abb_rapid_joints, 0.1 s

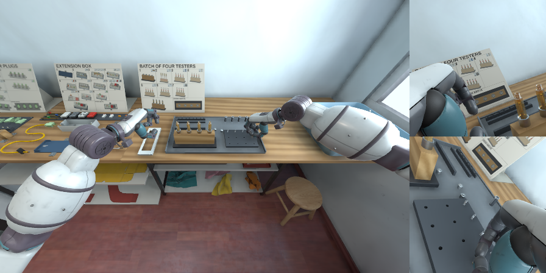R joints 86 59 -62 104 73 -54 0, 752 -257 33, 1 1 -100, 77 64 1, 0, tips 24 48 133, 28 67 135, 8 54 89. L joints 39 42 -7 128 37 -51 32, 703 218 134, 45 -40 -80, -85 7 -51, 10, tips 24 -36 133, 26 -80 135, 9 -54 92. Torso joints 392. Base. Head 0 45. Camera 231 0 545, 71 0 -71, 0 -100 0
T_ROB_R: MoveAbsJ [85.8,59.1,-61.9,103.6,73.0,-54.1,-0.1], vmax, fine, tool0;
T_ROB_R: g_MoveTo 0.0;
T_ROB_R: Set_thumb [23.8,47.8,133.2];
T_ROB_R: Set_index [27.6,66.6,135.3];
T_ROB_R: Set_middle [8.5,53.6,89.4];
T_ROB_L: MoveAbsJ [38.7,42.1,-6.9,127.9,37.2,-50.5,31.9], vmax, fine, tool0;
T_ROB_L: g_MoveTo 10.4;
T_ROB_L: Set_thumb [23.8,-36.3,133.2];
T_ROB_L: Set_index [26.5,-80.0,135.2];
T_ROB_L: Set_middle [8.7,-54.2,92.4];
Set_torso [392.5];
Set_base [0.0,0.0,0.0];
Set_head [0.0,45.0];

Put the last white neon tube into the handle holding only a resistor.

T_ROB_R: MoveAbsJ [87.1,59.4,-62.5,103.9,73.6,-54.4,0.2], vmax, fine, tool0;
T_ROB_R: g_MoveTo 0.3;
T_ROB_R: Set_thumb [24.0,50.2,131.9];
T_ROB_R: Set_index [27.9,63.9,133.9];
T_ROB_R: Set_middle [8.5,53.6,85.5];
T_ROB_L: MoveAbsJ [38.8,42.1,-6.8,128.0,37.2,-50.6,31.9], vmax, fine, tool0;
T_ROB_L: Set_thumb [23.9,-35.8,133.2];
T_ROB_L: Set_middle [8.0,-54.0,92.0];
Set_torso [391.4];
Set_base [0.1,0.1,0.0];
